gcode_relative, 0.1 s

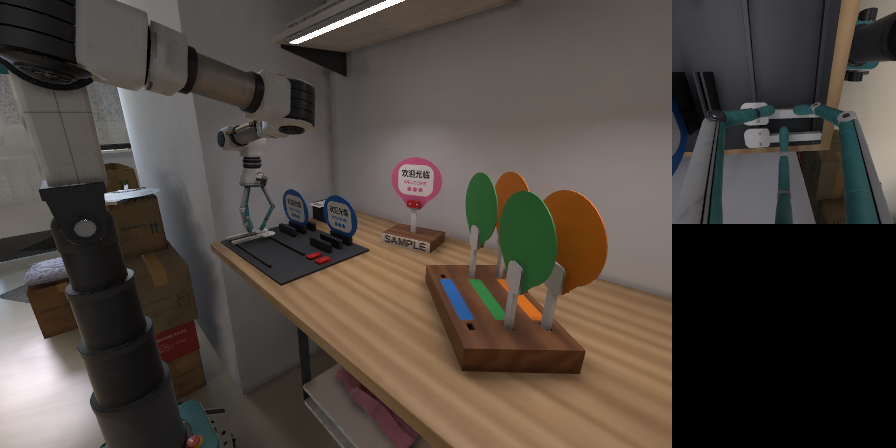R 441 169 878, -9 0 -100, -85 51 8, 33, tips 0 -23 199, 20 12 200, -20 12 199. Base. Camera 5 -786 1209, 61 73 -31, 76 -65 -4

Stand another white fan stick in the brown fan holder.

G91 G1 X0.4 Y-0.2 Z-0.9 A0.0 B0.0 C0.0 S32.9
